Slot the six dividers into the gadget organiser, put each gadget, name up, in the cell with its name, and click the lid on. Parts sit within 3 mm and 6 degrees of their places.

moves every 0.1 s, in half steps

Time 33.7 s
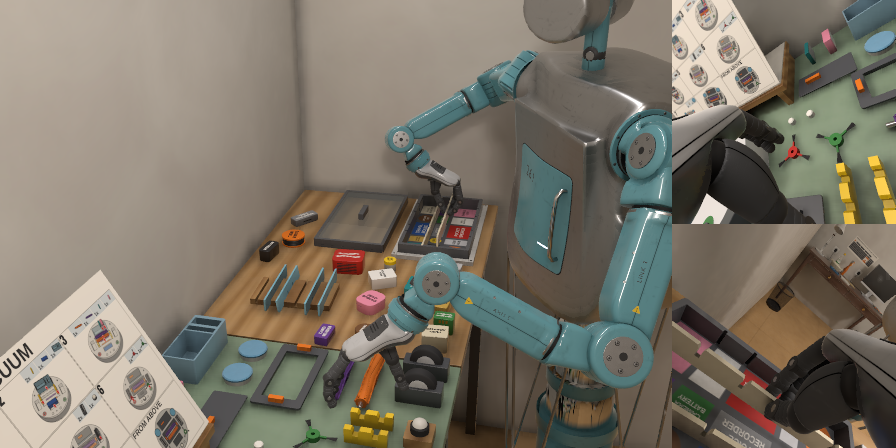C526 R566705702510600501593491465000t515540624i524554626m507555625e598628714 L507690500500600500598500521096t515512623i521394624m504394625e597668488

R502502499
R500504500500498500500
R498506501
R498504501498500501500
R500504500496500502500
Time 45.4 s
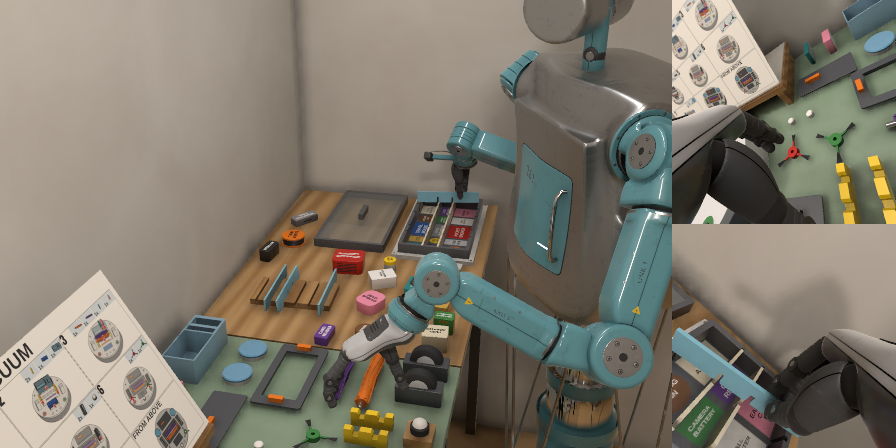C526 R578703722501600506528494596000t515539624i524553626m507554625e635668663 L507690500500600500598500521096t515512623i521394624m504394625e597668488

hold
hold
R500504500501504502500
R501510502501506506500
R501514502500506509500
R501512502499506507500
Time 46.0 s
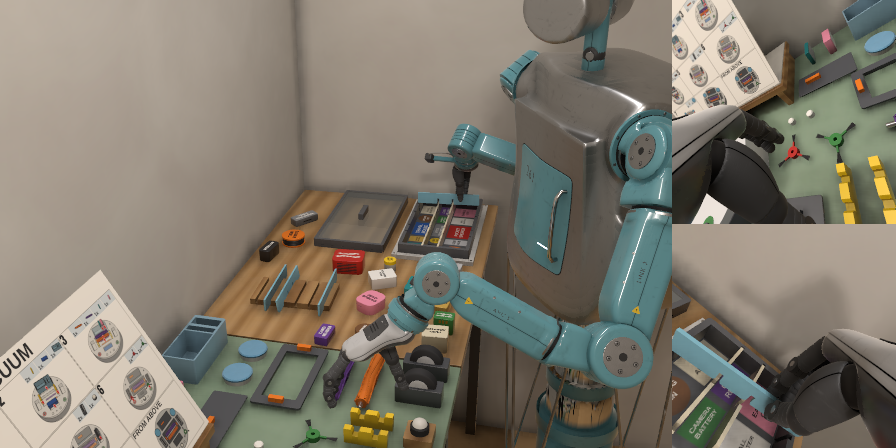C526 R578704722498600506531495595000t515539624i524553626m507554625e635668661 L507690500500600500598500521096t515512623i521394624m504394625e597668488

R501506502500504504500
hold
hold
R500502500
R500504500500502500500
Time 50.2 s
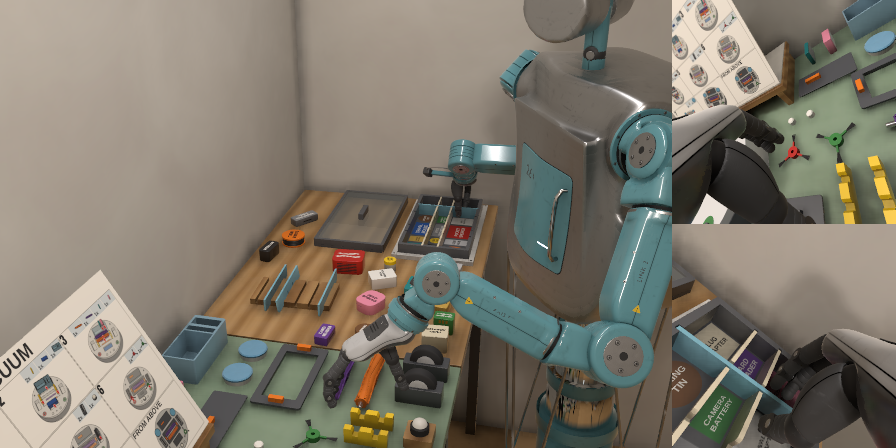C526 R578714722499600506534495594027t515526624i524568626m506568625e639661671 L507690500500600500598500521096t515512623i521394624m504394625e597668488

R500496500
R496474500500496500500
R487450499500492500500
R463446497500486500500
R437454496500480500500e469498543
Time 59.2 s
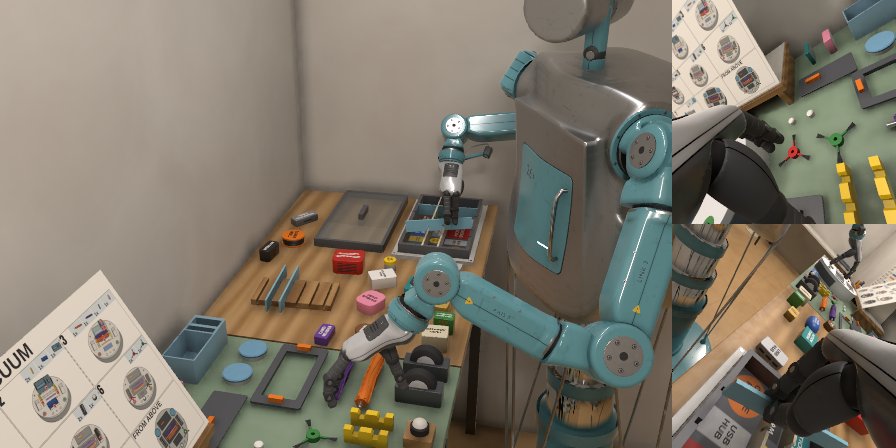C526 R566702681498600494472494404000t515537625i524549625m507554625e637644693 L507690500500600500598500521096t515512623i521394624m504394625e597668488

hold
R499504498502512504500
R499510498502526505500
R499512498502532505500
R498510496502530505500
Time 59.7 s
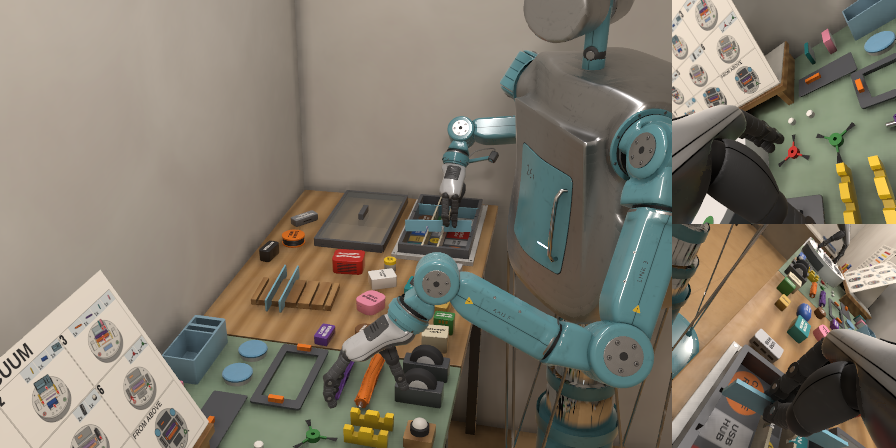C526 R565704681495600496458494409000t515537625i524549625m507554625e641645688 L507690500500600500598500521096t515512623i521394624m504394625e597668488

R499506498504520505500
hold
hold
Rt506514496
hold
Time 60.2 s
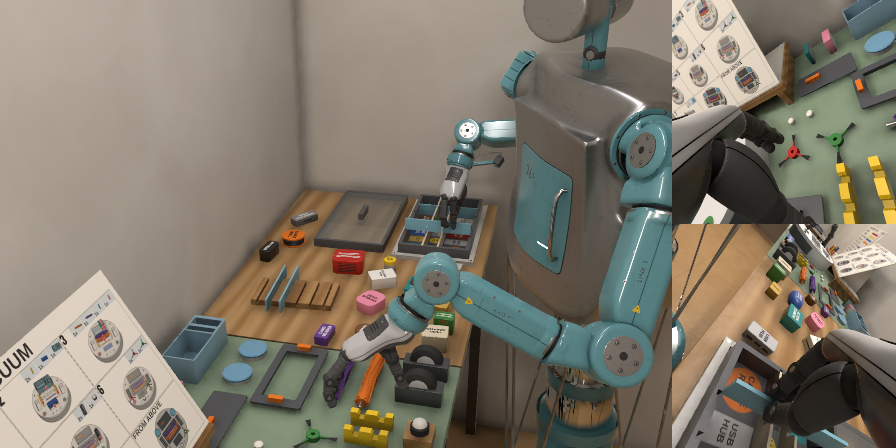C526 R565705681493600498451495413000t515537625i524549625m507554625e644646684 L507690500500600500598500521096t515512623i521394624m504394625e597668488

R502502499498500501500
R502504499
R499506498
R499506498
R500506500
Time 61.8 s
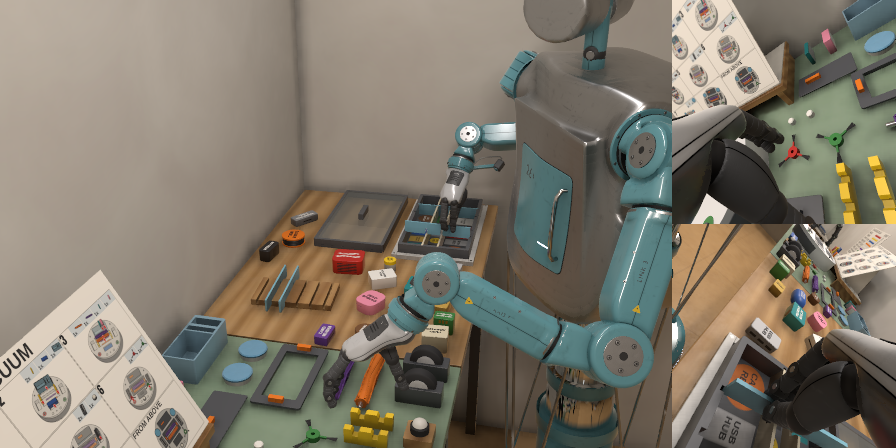C526 R565707681490600500452495413000t516537625i524549625m507554625e644647683 L507690500500600500598500521096t515512623i521394624m504394625e597668488

R502504499501500502500
hold
hold
hold
R500508500498500496500
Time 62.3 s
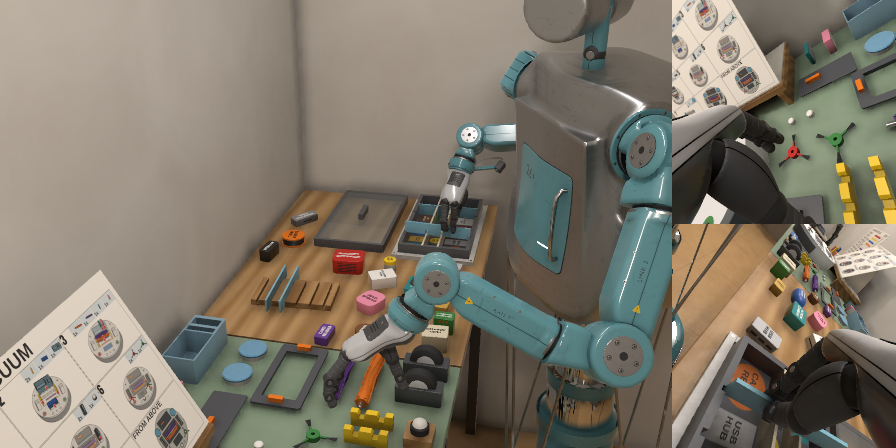C526 R565707681489599500452495413000t516537625i524549625m507554625e645647683 L507690500500600500598500521096t515512623i521394624m504394625e597668488

R500518500499498494500
R498524501499498494500
R500524500
R500518500
R500514500
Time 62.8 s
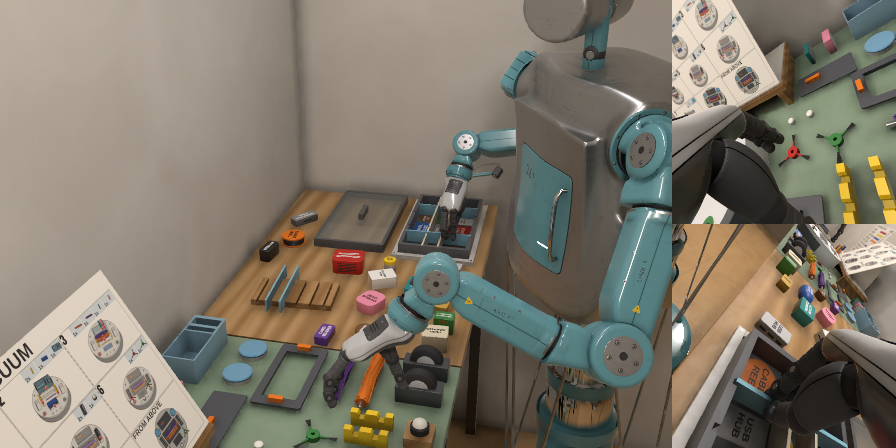C526 R565713681493600499452496412000t516537625i524549625m507554625e642649684 L507690500500600500598500521096t515512623i521394624m504394625e597668488

hold
hold
hold
Rt504511497i499497499m499497499
Rt501504499i500499500m500499500
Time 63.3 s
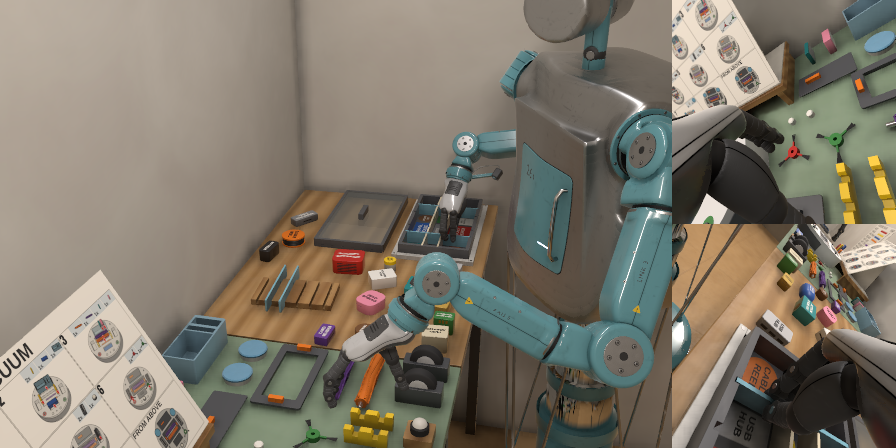C526 R565713680493600499452496412000t516537625i524550625m506554625e642649684 L507690500500600500598500521096t515512623i521394624m504394625e597668488

Rt500499500i500501500m500501500
Rt500499500m500501500
Rt501498500i500502501m500502500
Rt501498500i501505501m500503500
Rt501496499i500509501m500507500
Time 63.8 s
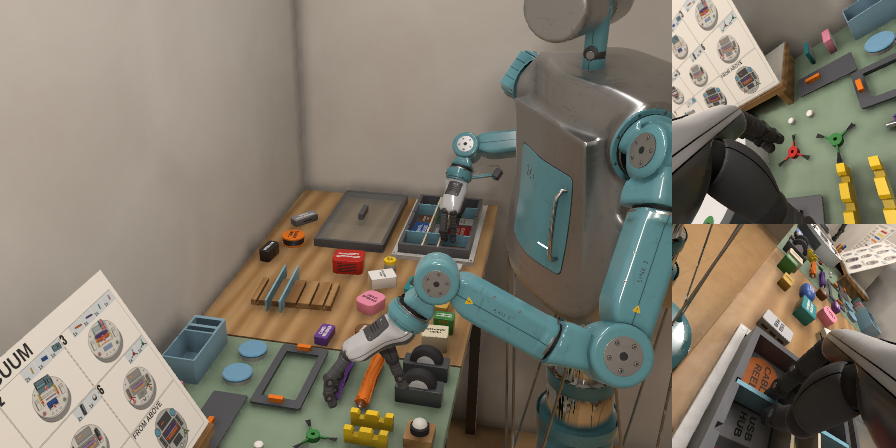C526 R565714680493600499452496412005t516533625i524550626m507556625e642649683 L507690500500600500598500521096t515512623i521394624m504394625e597668488

Rt500491499i500520499m500514500
Rt500491499m500518500
Rt499494500i500514499m499517500
Ri500504500m499513501
hold
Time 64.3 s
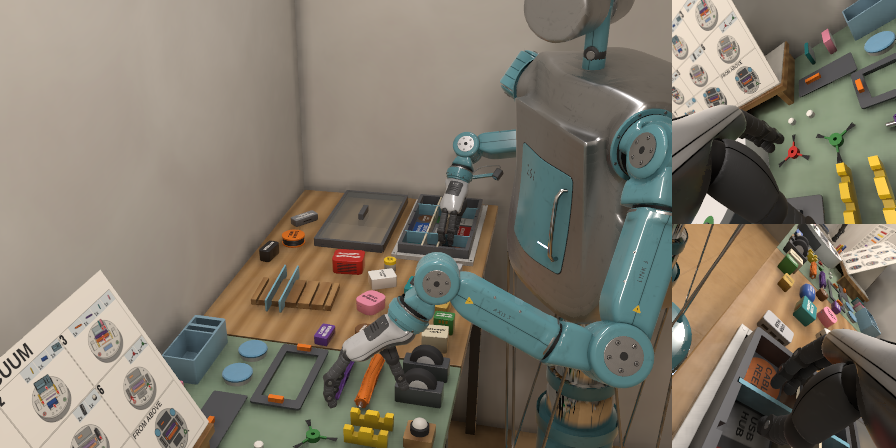C526 R566713681493600499452496412032t515524625i524569626m507575624e642649683 L507690500500600500598500521096t515512623i521394624m504394625e597668488

R497496499t500501500
R493474499500504500500m499503502
R483452497500508500500m499501502
R460444490500516500500m499499501
R438454480497524499500m500495500
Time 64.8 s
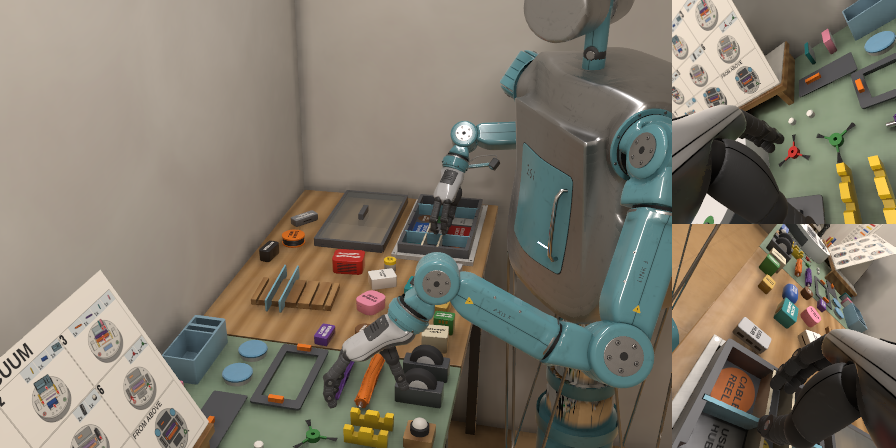C526 R560704679493600500445496416032t515525624i524568626m506577626e642648685 L507690500500600500598500521096t515512623i521394624m504394625e597668488

R418470474498528501500m501492499
R403484469498530501500m501493499
R397492466497532499500
R397498461497534499500m500498500e426550501
R398500458500534500500e421554490
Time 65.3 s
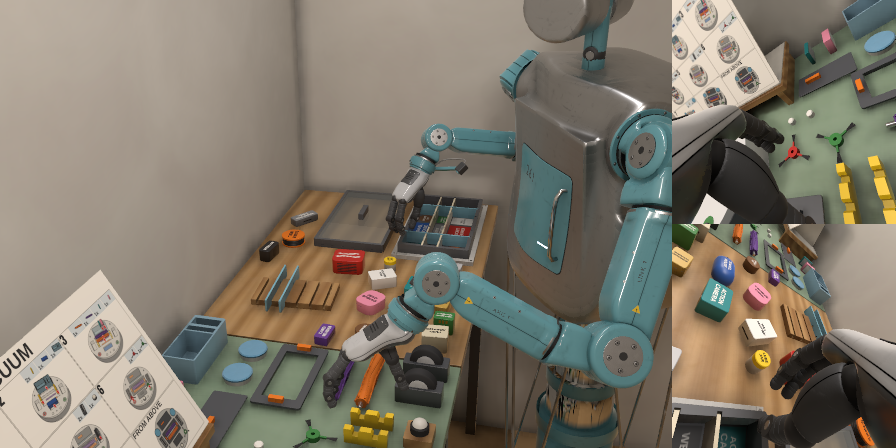C526 R534702670494600500424495436028t515525624i524568626m507569625e626657688 L507690500500600500598500521096t515512623i521394624m504394625e597668488

R400498458500532500500e417552482
R401498455498532501500e415550473
R402500452498534501500
R404500449498534501500
R405500444498532501500
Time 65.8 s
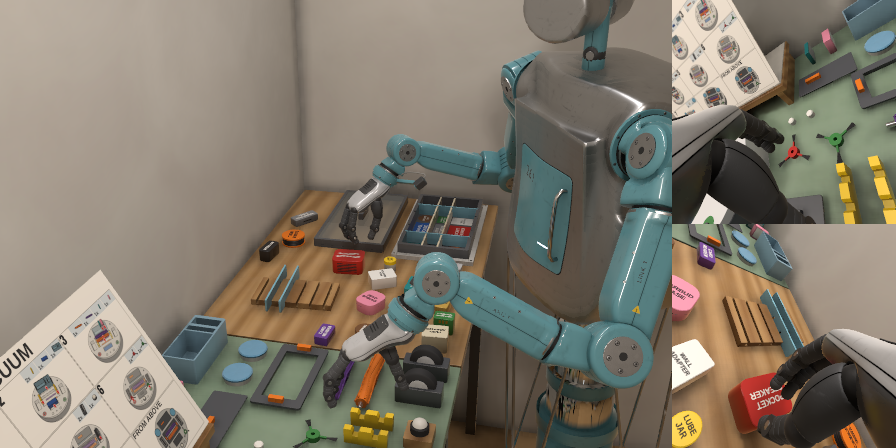C526 R511701659495600500409495458028t515525624i524568626m507568625e603670681 L507690500500600500598500521096t515512623i521394624m504394625e597668488

R406500444498532501500
R407500441498532501500e414530421
R410500437498532501500e417524413
R413500434498532501500
R414502431499534503500
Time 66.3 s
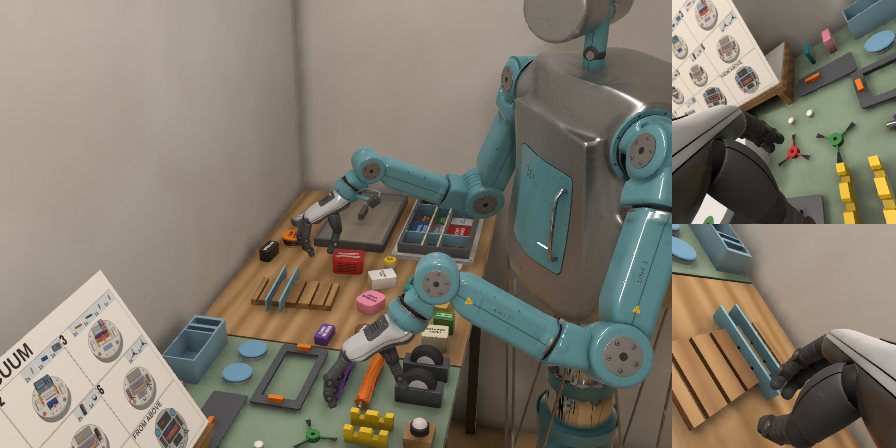C526 R484701642495600500401495490028t515525624i524568626m507568625e579677661 L507690500500600500598500521096t515512623i521394624m504394625e597668488

R415502429500532500500e422492425
R419502427500532500500e419478451
R424502429498530501500e421468470
R435506439499526503500e430466477
R447510451499522503500e441466481
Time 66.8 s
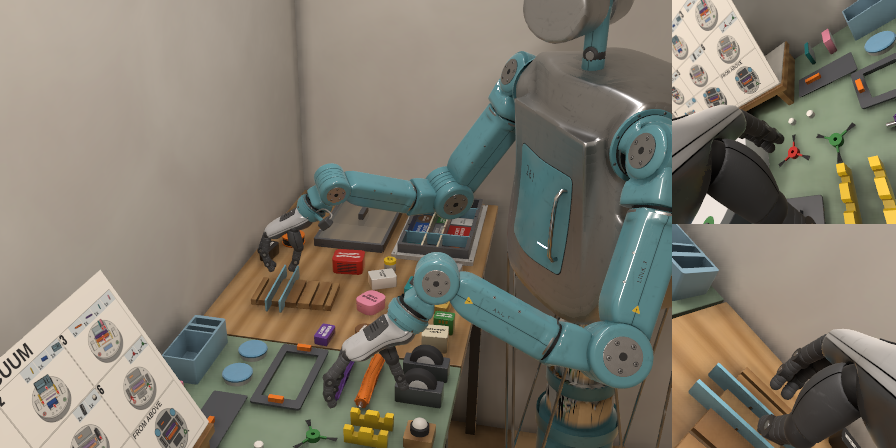C526 R464701625494600501402494517028t515525624i524568626m507568625e558671648 L507690500500600500598500521096t515512623i521394624m504394625e597668488

R463520466498512501500e462476484
R478526479e477486493
R491520489500500500500e490494498
hold
R499502498
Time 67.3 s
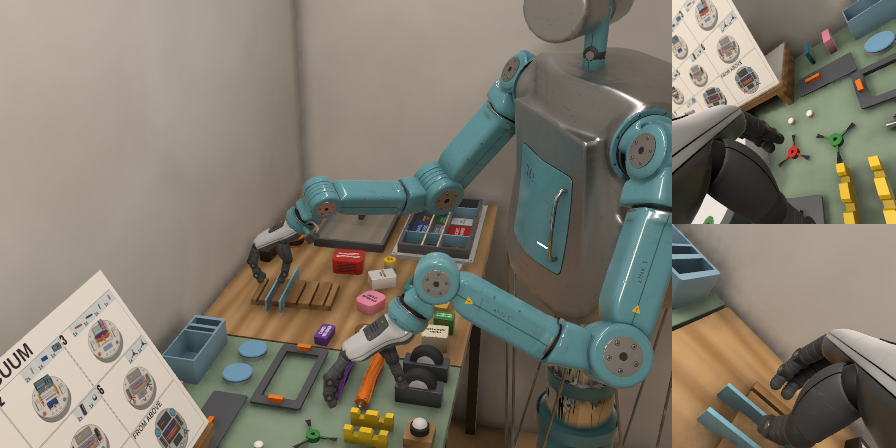C526 R459705621494600502402494521028t515525624i524568626m507568625e552667646 L507690500500600500598500521096t515512623i521394624m504394625e597668488

hold
hold
R501512502t500503500i500496500m500497500
R501524502t500505500i500493500m500495500
R500530500t500505500m500495500
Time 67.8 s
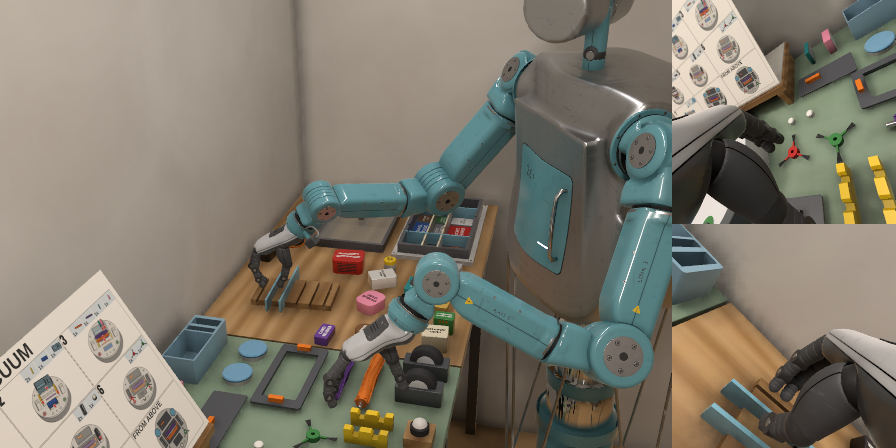C526 R459709621494600501402494520020t515529625i524563626m507565625e553667646 L507690500500600500598500521096t515512623i521394624m504394625e597668488

R500528500t500505500i500493500m500495500
R500526500t500504500i500493500m500495500
R500520500t500505500i500493499m500495500
R500512500t500505500i500493499m500495500
Rt500505500i500494500m500495500
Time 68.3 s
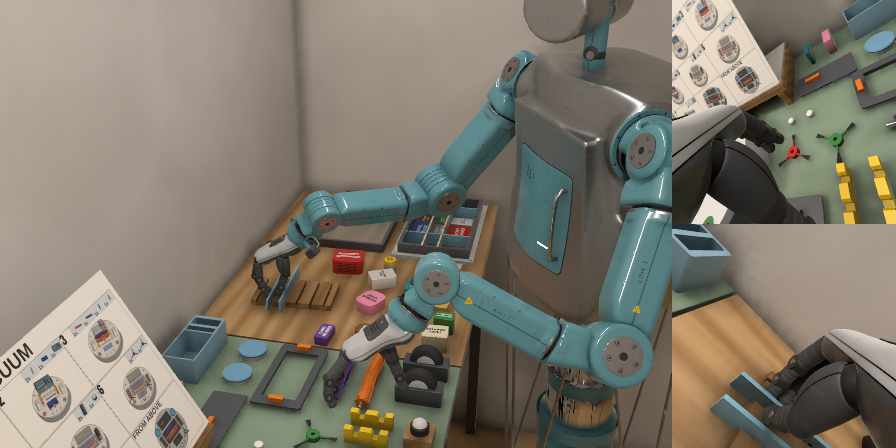C526 R459714621494600501402494520005t515536625i524554626m507557626e553667645 L507690500500600500598500521096t515512623i521394624m504394625e597668488

Rt500505500i500496500m500495500
Rt499500500i500500499m500494500
Rt500503499i499496499m500499500
Rt500507497i498494498m500499498
Rt501512496i498492497m499498497
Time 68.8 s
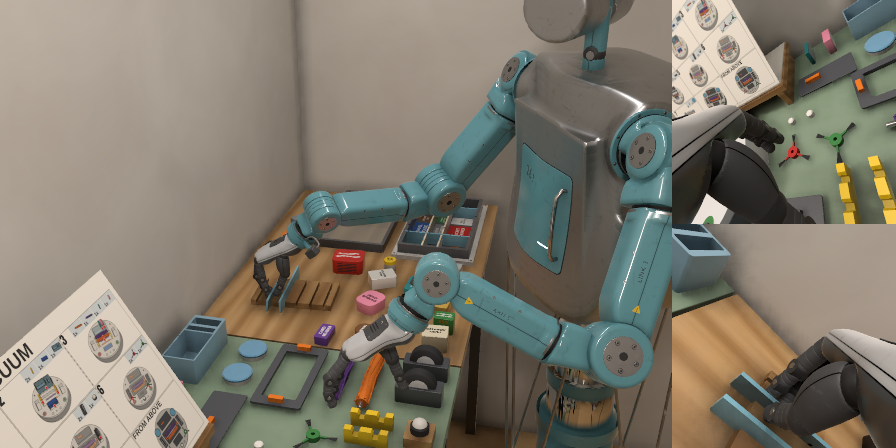C526 R459714621494600501402494520000t515537624i524552626m507554625e553668645 L507690500500600500598500521096t515512623i521394624m504394625e597668488

R500498500m499497497
R500482500
R500464500m500497499
R504446505500498500500
R512440512500494500500i498493498
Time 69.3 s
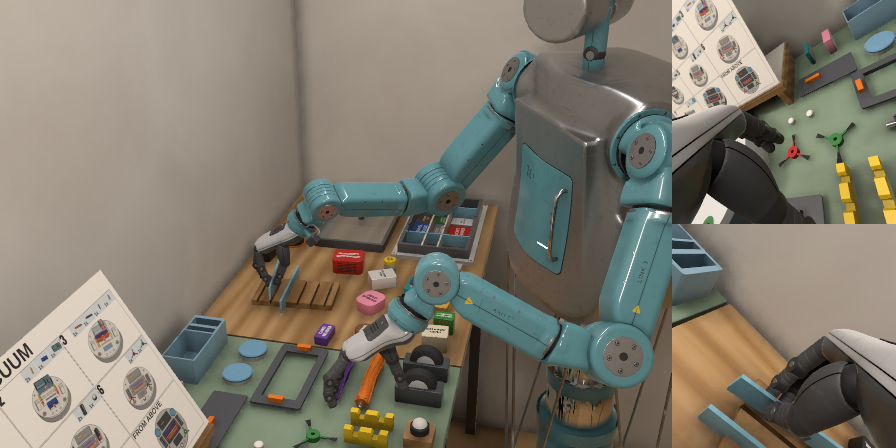C526 R460705622494600501402494520000t515538624i524551626m506554625e553667646 L507690500500600500598500521096t515512623i521394624m504394625e597668488

R538446531499484498500
R566460554499472498500
R583478568499466498500
R589492571499464498500e574504611
R591500571501466497500e579490611
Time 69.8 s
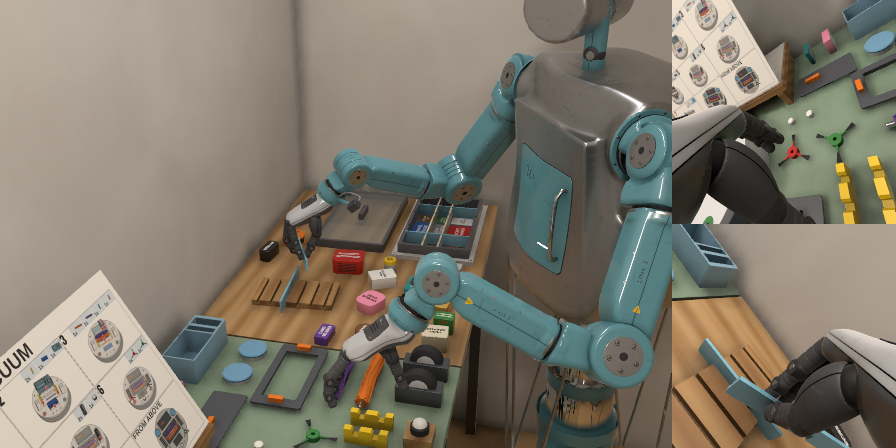C526 R479698636494600499400494493000t515538624i524551626m506554625e566670667 L507690500500600500598500521096t515512623i521394624m504394625e597668488

R591500571501466497500e584478607
R592500572500464496500
R592502572500464496500
R592502572499466498500
R592500572499466498500
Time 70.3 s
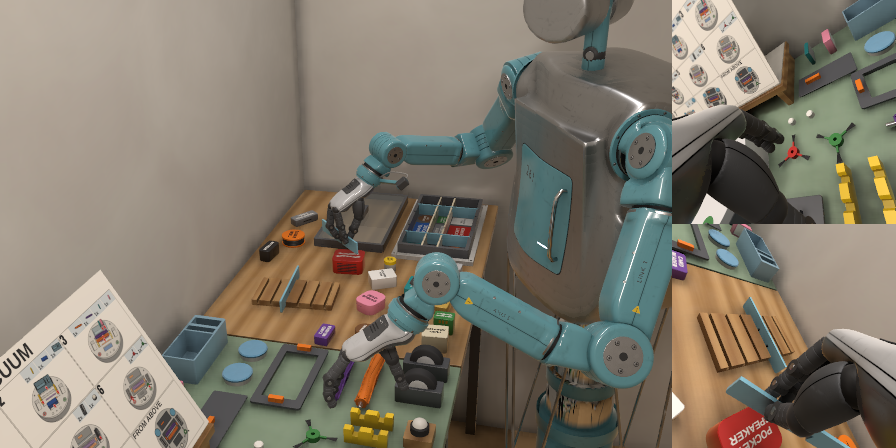C526 R503698655496600499407496463000t515538624i524551626m506554625e590660694 L507690500500600500598500521096t515512623i521394624m504394625e597668488

R591500571501464497500e587428566
R589500571501464497500e583432548
R590502573501466497500e583438533
R590500573501466497500t503510497m499495498e579448519
R590500573501466497500
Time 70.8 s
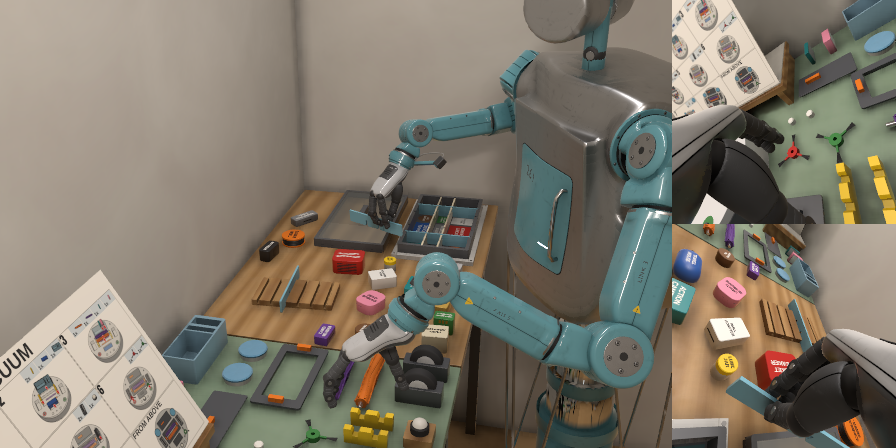C526 R527698673498600499424498435000t515538624i524551626m506554625e612643705 L507690500500600500598500521096t515512623i521394624m504394625e597668488

R588502574501466497500
R589502576501466497500e562490483
R591502575501466497500e557506472
R593502574502466499500e548512470
R593502574504466498500e538506476
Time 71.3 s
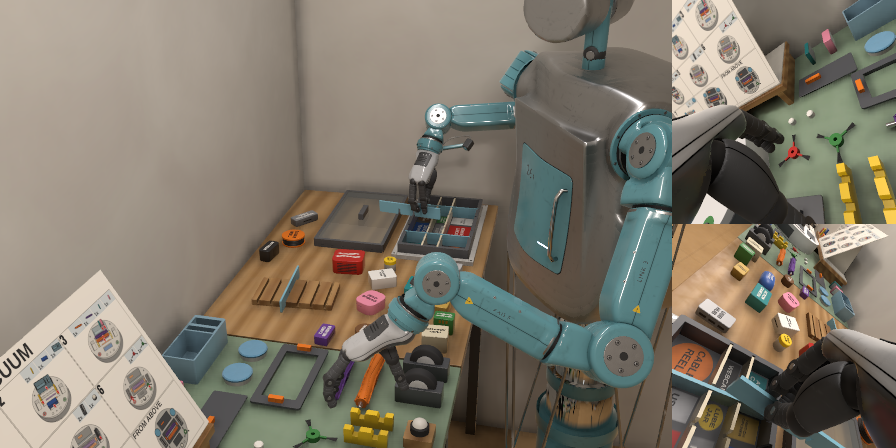C526 R551698692499600499448499415000t515538624i524551626m506554625e628641700 L507690500500600500598500521096t515512623i521394624m504394625e597668488

R592502572503466497500e529506481
R589504571503468497500e519510483
R579506563501472497500e510514484
R567510551501476497500
R547520536501486497500
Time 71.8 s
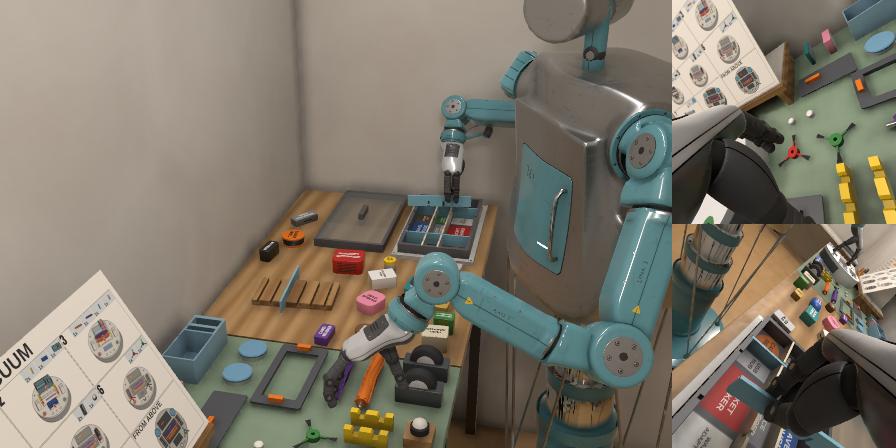C526 R571699708499600500472500404000t515538624i524551626m506554625e634643696 L507690500500600500598500521096t515512623i521394624m504394625e597668488

R530528524
R514520511
hold
hold
R500500500
hold
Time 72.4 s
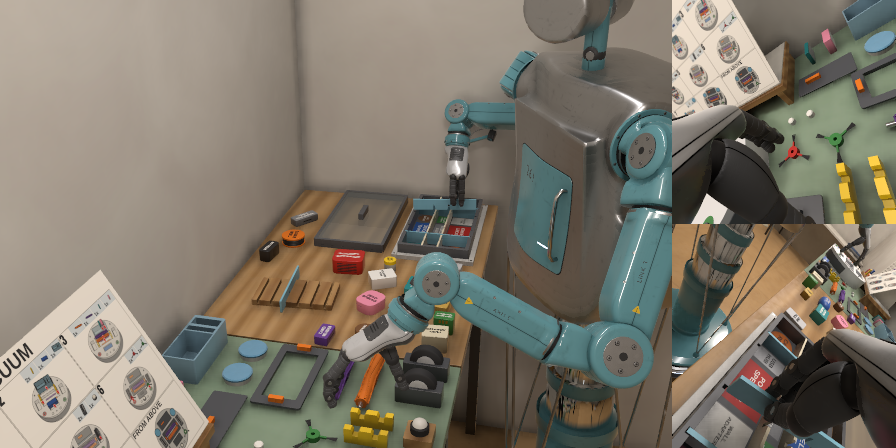C526 R574702710500600501472501404000t515538624i524551626m506554625e634643696 L507690500500600500598500521096t515512623i521394624m504394625e597668488

R502506499499506503500
R501510497497514503500
R501512497496518506500
R501510497496516506500
R501506497
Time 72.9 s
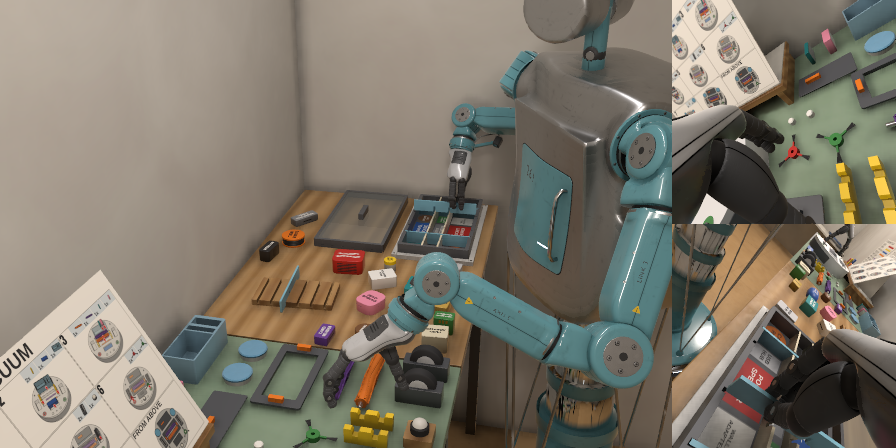C526 R574705709496600498461497408000t515538624i524551626m506554625e636646692 L507690500500600500598500521096t515512623i521394624m504394625e597668488

R499502498500504500500
hold
hold
R502502499
R502506499501500502500
R500506500
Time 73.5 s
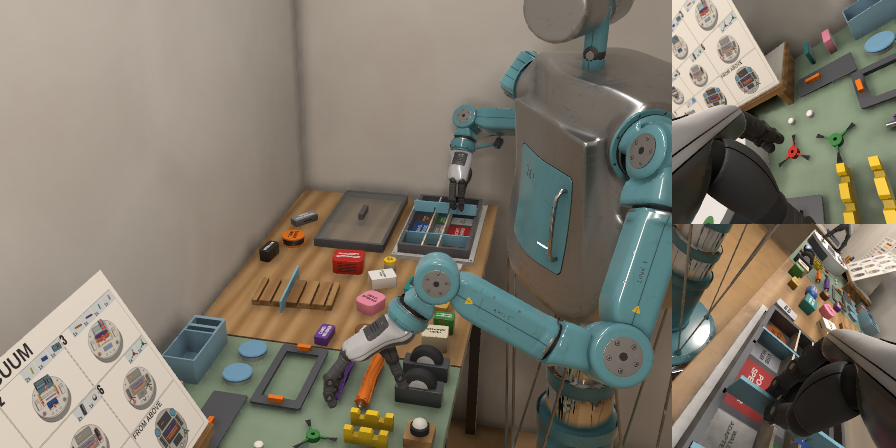C526 R574706709496600499460497408000t515538624i524551626m506554625e636646692 L507690500500600500598500521096t515512623i521394624m504394625e597668488

R500506500
R500506500
R500506500
hold
hold
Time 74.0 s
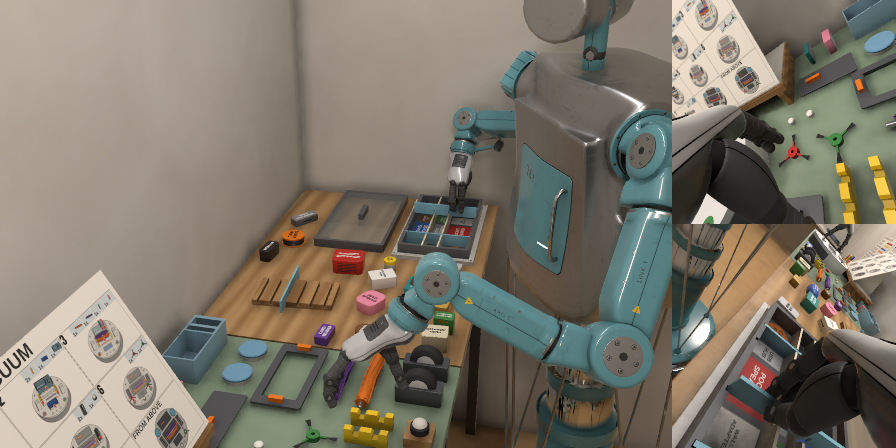C526 R574707709496600499460497408000t515538624i524551626m506554625e636647691 L507690500500600500598500521096t515512623i521394624m504394625e597668488

hold
R500512500
R500524500
R500528500
R500524500
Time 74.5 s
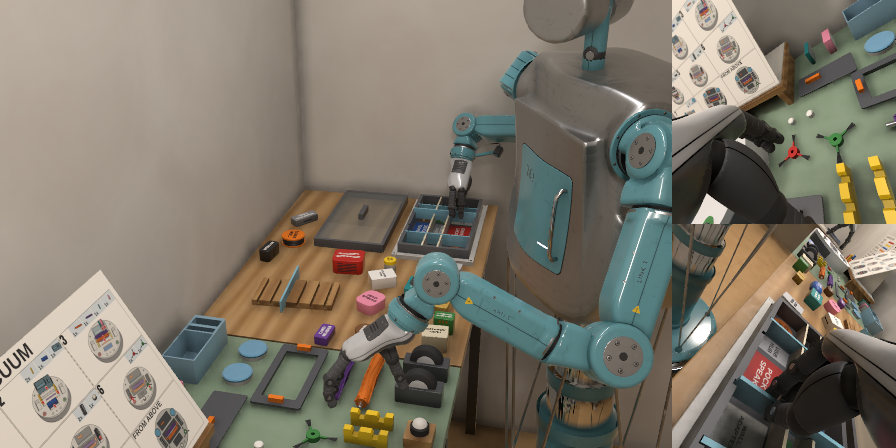C526 R574712709496600499460497408000t515538624i524551626m506554625e635648691 L507690500500600500598500521096t515512623i521394624m504394625e597668488

R500518500t503511496i498493497m500497498
R500514500
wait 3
Rt501506499i499497499m500499500
Rt500499500i500499500m500499500
Ri500501500m500501500
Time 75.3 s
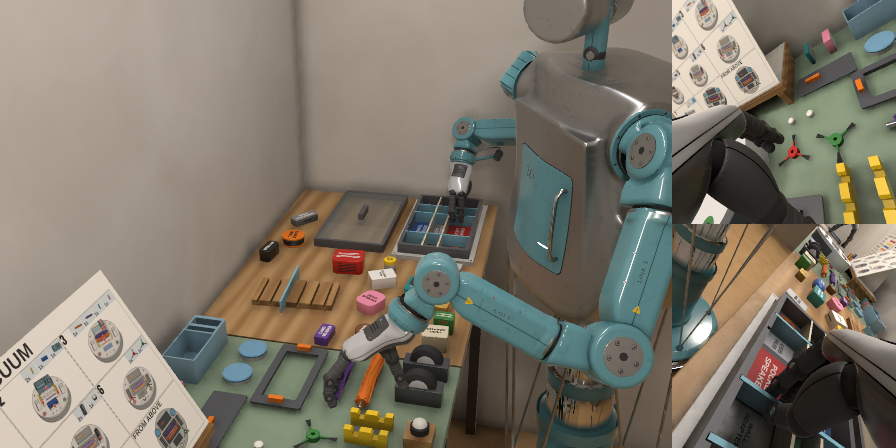C526 R574714709496600499460497408001t515537624i525551626m506554625e634649691 L507690500500600500598500521096t515512623i521394624m504394625e597668488

Rt500499500i500502500m500502500
Rt500498500i500503500m500503500
Rt500498500i500503500m500503500
Rt500492500i500515501m500509500
Rt500490500i500516501m500511501
